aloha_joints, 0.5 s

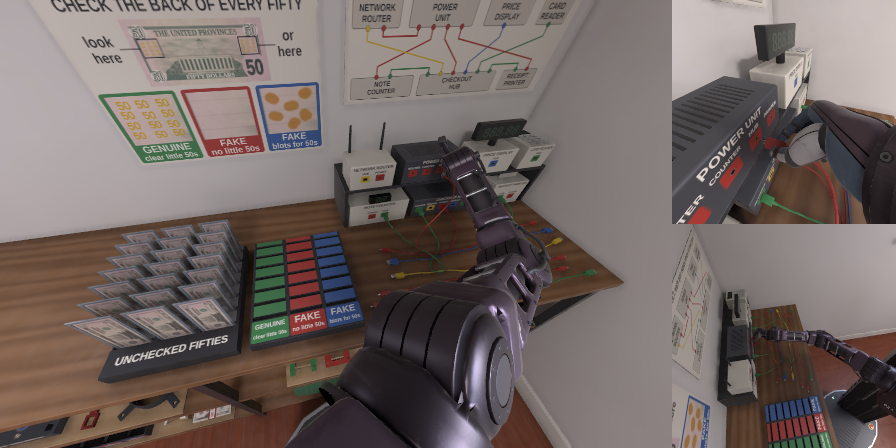R joints -37 58 66 78 22 -68 101, 201 -784 218, 51 -40 -76, -61 -79 1, 1, tips 15 30 105, 14 50 105, 6 38 53, -8 36 47, -19 36 43. Torso joints 698. Base. Head -52 45. Camera 99 -68 622, 44 -56 -71, -79 -62 0
[-0.643, 1.009, 1.152, 1.365, 0.376, -1.186, 1.767, 0.01, 0.015, 0.030, 0.105, 0.014, 0.050, 0.105, 0.006, 0.038, 0.053, -0.008, 0.036, 0.047, -0.019, 0.036, 0.043, 0.698, 0.000, 0.000, 0.000, -0.908, 0.784]

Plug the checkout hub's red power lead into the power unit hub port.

[-0.614, 1.041, 1.118, 1.313, 0.381, -1.172, 1.780, 0.00, 0.014, 0.040, 0.102, 0.015, 0.041, 0.102, 0.006, 0.038, 0.053, -0.008, 0.035, 0.048, -0.018, 0.036, 0.043, 0.698, 0.000, 0.000, 0.000, -0.906, 0.784]
